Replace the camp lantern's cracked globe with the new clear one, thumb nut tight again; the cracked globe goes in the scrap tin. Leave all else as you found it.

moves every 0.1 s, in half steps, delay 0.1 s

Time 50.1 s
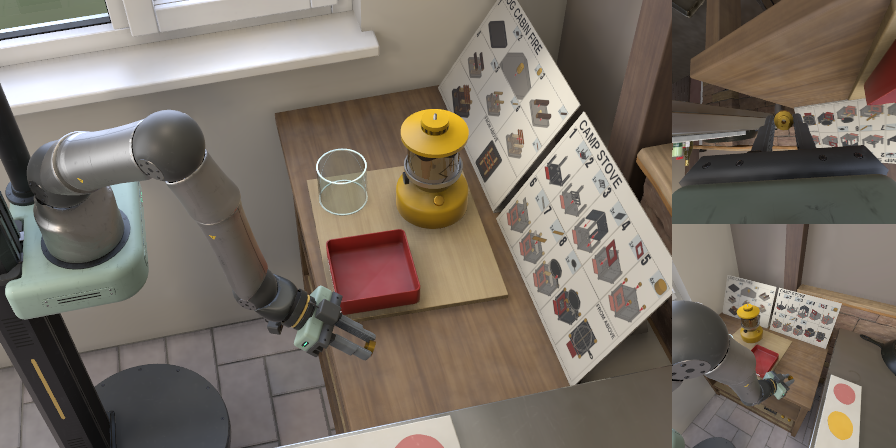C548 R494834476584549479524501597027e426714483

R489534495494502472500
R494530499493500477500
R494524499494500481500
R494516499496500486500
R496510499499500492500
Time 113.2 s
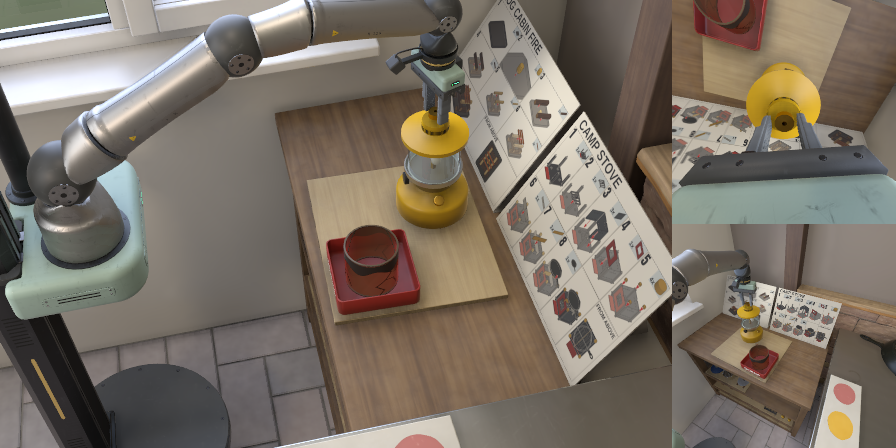C548 R530788578501600501436499577036e444721548

R500500500498400500500
R500502500500398500500
R500500500500398500500
R500500500500398498500
R500500500500398498500
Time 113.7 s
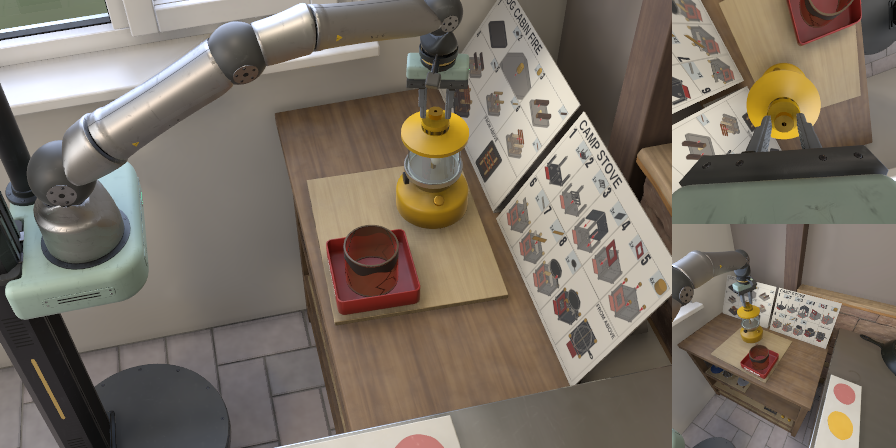C548 R530788578500600501400500501036e445723546

R500500500500398500500
R500500500500398500500
R500500500500398500500
R500498500500398498500
R500500500500406498500
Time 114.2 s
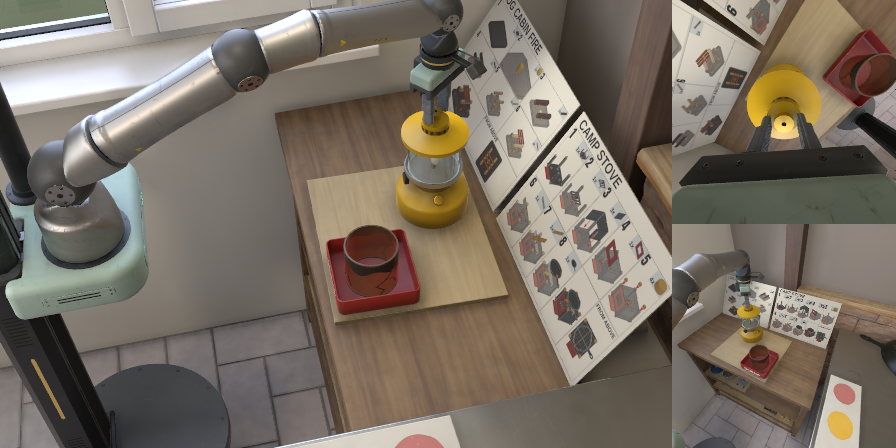C548 R529788578499600501443500418036e447724542

R500500500500442500500
R500500500500480500500
hold
R500500500500500500483
hold
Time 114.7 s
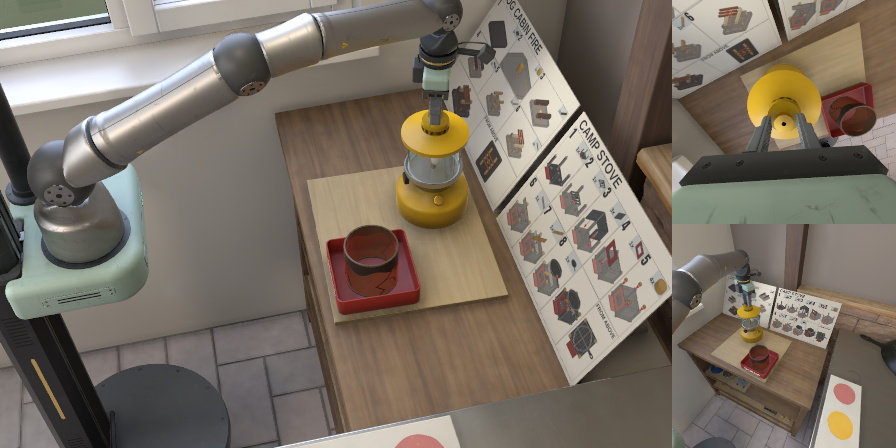C548 R530788578500600500485500401036e447724541

hold
hold
R500500500500508500500
R500502500500546500490
R500502500500588500500
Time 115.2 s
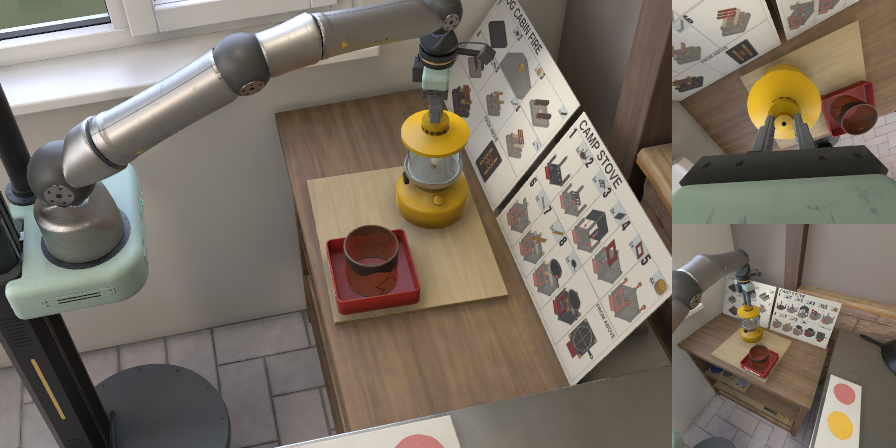C548 R530788578500600500479500402027e447724541

R500502500500606502500
R500502500500610502500
R500502500500610500500
R500502500500610500500
R500502500500610502500
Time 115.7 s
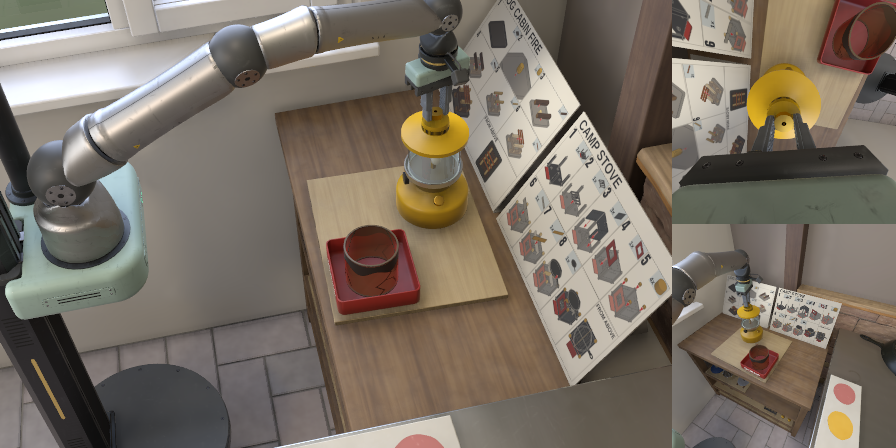C548 R530788578500600501406500466026e446723544

R500502500500610502500e497500506
R500502500502610500500
R500502500502610500500
R500502500500610502500
R502502500500610502500
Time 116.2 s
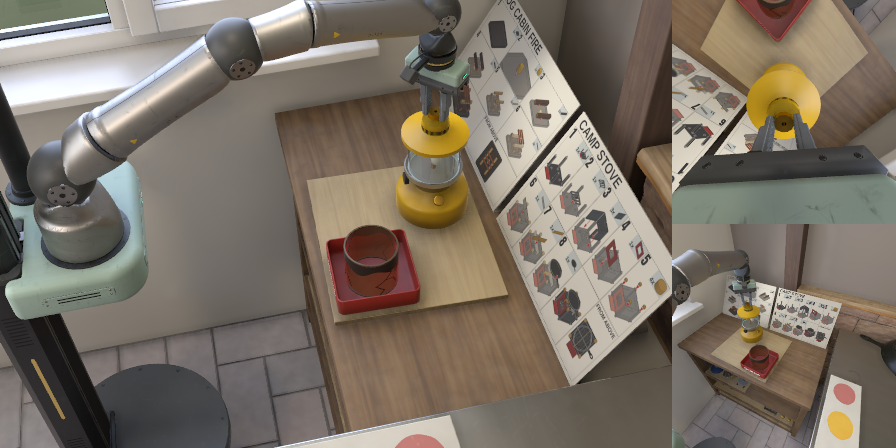C548 R530788578501600501423500564026e444721547

R502502500500610502500
R502502500502610502500
R502502500502610500500
R502502500500610500500
R502502500500610500500
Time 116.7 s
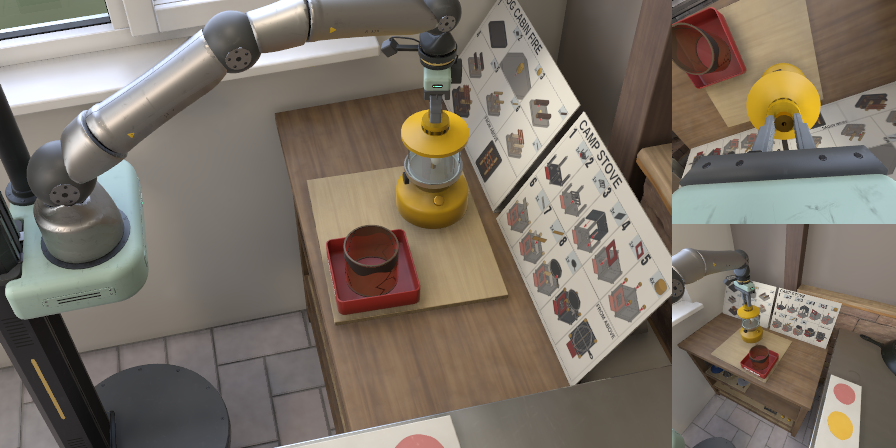C548 R529788578501600500517499598026e443721552

R502502500502610500500
R502502500502610500500
R502502500500610500500
R502502498500610500500
R500502498500610500500
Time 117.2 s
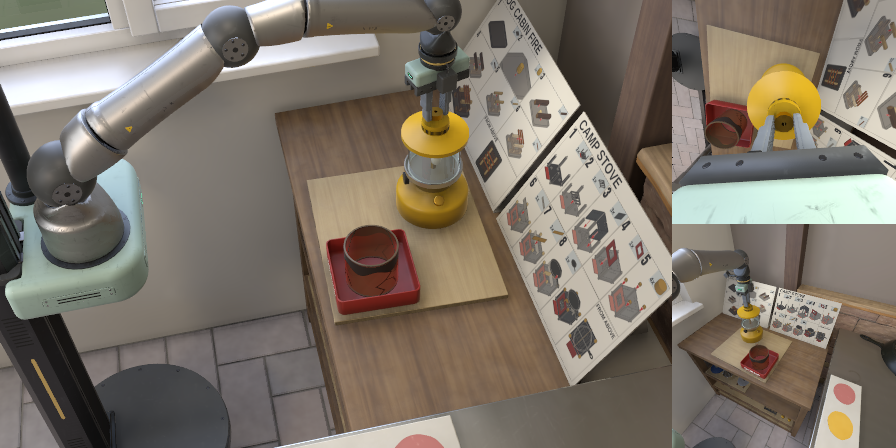C548 R530788578500600500594500534026e442722556

R500502498500610500500
R500502498500610500500
R500502498502610500500
R500502498502602500500
R500502498500564502500
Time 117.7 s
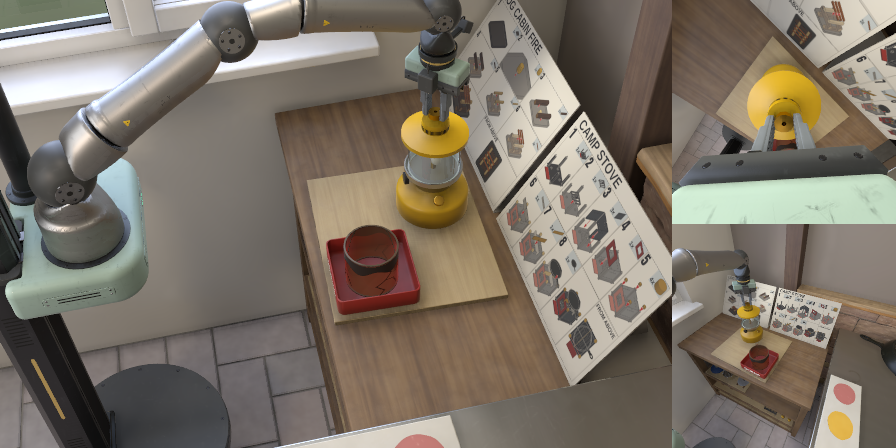C548 R530788578501600500571500430026e440722561

hold
hold
R500502498500500500500
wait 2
R500502498500498500510
R500502498500498500509
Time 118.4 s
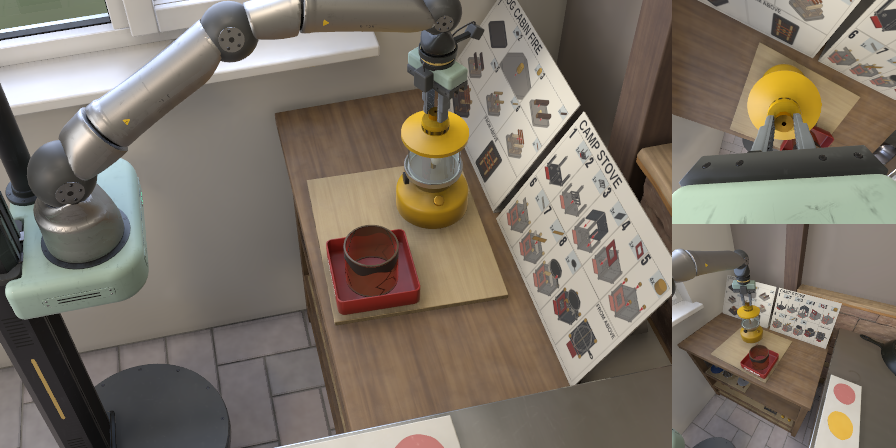C548 R530788578500600500564500423029e441723561

R500500500500492500500
R500498502500454500500
R500500502500412500500
R500500500500392500500
R500500500500390500500
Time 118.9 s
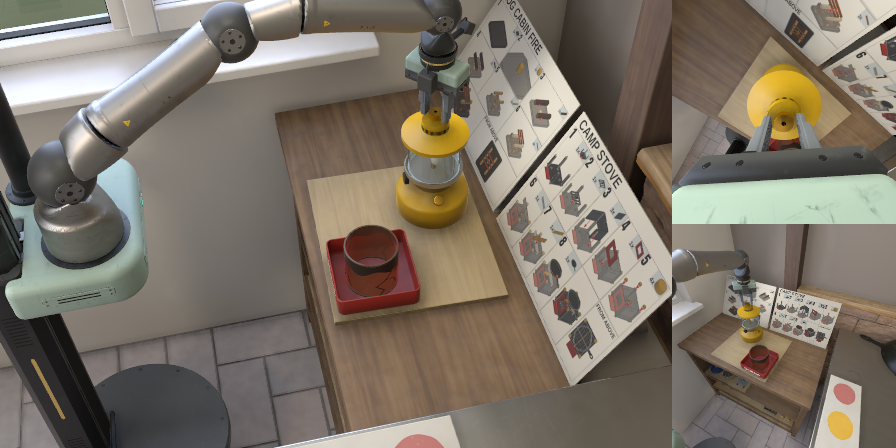C548 R530788578500600500586500449035e441723560

R500500500500390500500
R500500500500390498500
R500500500500390498500
R500498500500390500500
R502500500500390500500
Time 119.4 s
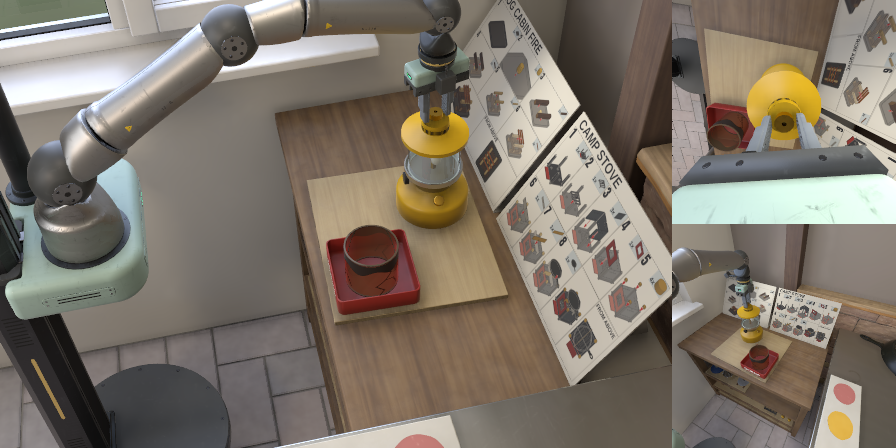C548 R529788578501600500587499549035e442721556

R500500500500390500500
R500500500500390500500
R500500500500392498500
R500500500500392498500
R500498500498390498500
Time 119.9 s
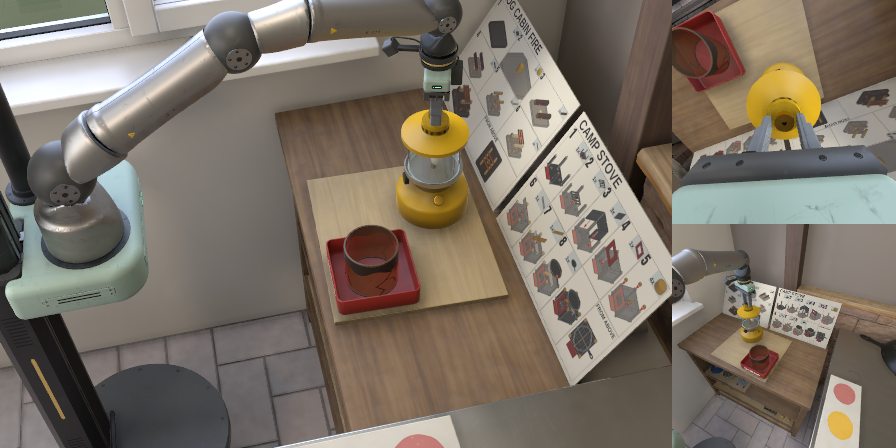C548 R530788578501600501501499600035e443721551

R500502500498390500500
R500502500500390500500
R500500500500390500500
R498500500500390500500
R500500500500390500500
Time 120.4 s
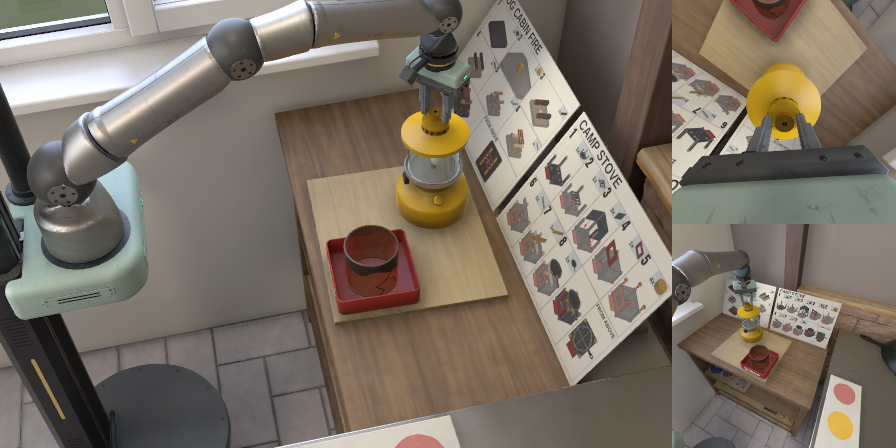C548 R530788578500600501414500551035e444722547

R500500500500390498500
R500500500500390498500
R500500500500390500500
R500502500500390500500
R500502500500390498500
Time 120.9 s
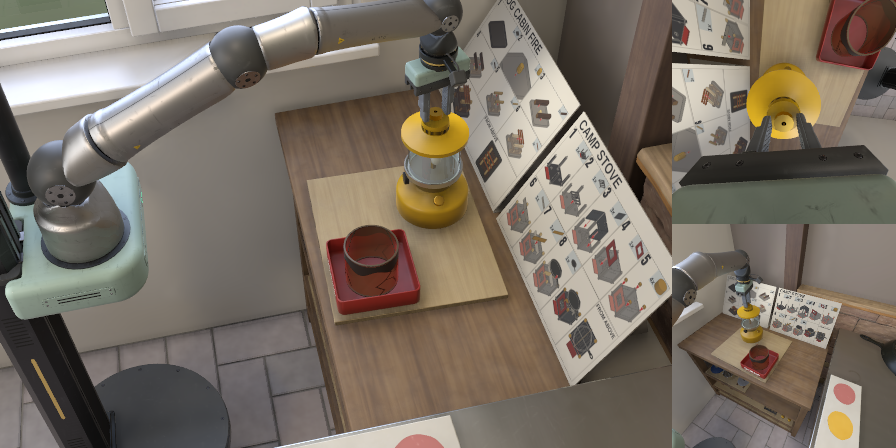C548 R530788578500600501413500451035e446723544

R500498500500390498500
R500500500500398500500
R500500500500438500500
R500500500500478500500
hold
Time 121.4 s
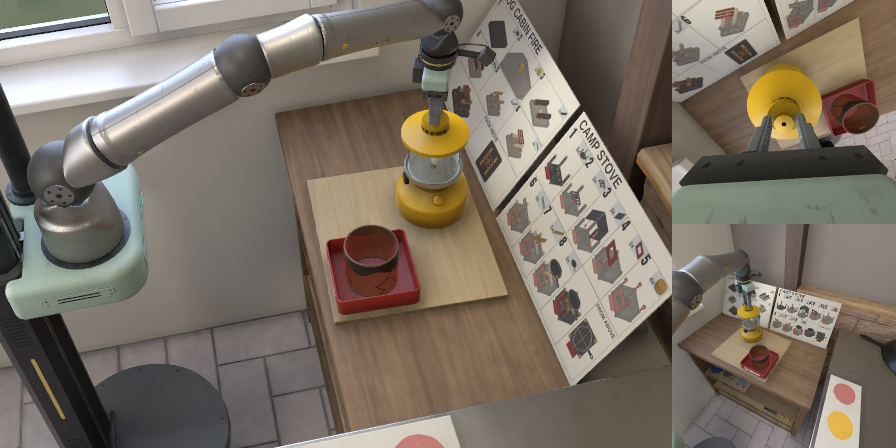C548 R530788578499600500484500401035e447725541

R500502500500500500484
R500500500
hold
hold
R500498500500508500500
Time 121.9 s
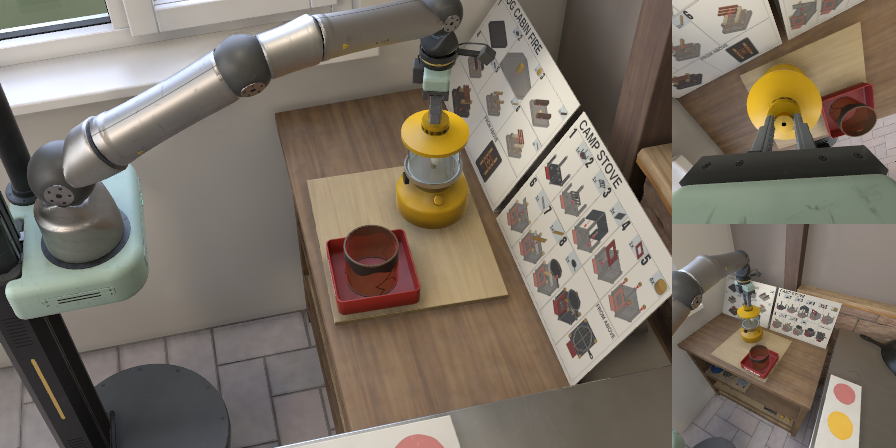C548 R530788578499600500486500401027e447725541

R500498500500548500490
R500500500500590500500
R500500500500606500500
R500500500500608500500
R500500500500610500500
